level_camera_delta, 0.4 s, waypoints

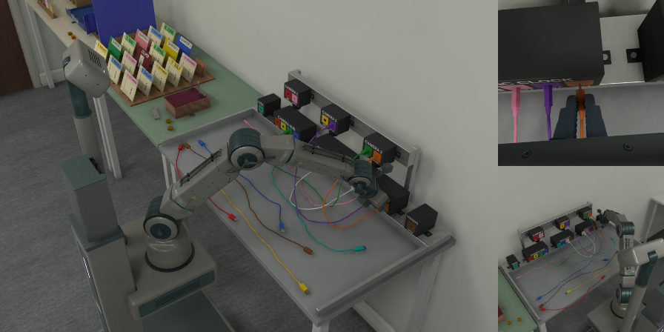R 400 1211 1324, 42 86 29, 56 1 -83, 9. Base. Camera 1279, -1 62 79, 100 2 0

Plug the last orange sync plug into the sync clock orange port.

R509501506500500499491 B500500500
